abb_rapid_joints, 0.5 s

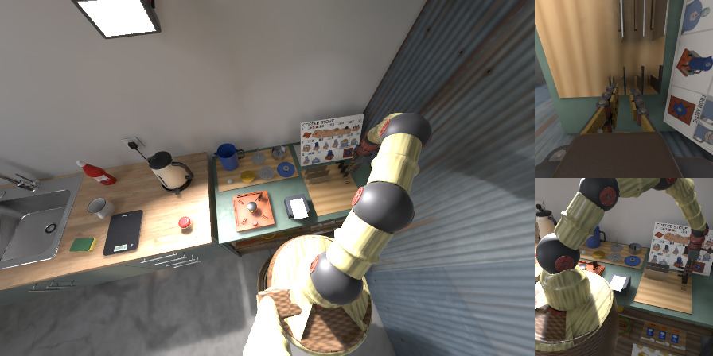R joints 36 43 30 67 0 40 -132, 588 -400 971, 0 0 -100, 99 11 0, 20. Torso joints 421. Base. Camera 46 178 1896, 50 -5 -87, -11 -99 0
MoveAbsJ [35.7,43.4,29.6,66.7,-0.1,39.9,-132.0], vmax, fine, tool0;
g_MoveTo 20.0;
Set_torso [420.5];
Set_base [0.0,0.0,0.0];

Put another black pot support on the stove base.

MoveAbsJ [35.7,48.1,30.0,64.0,-0.1,37.5,-131.5], vmax, fine, tool0;
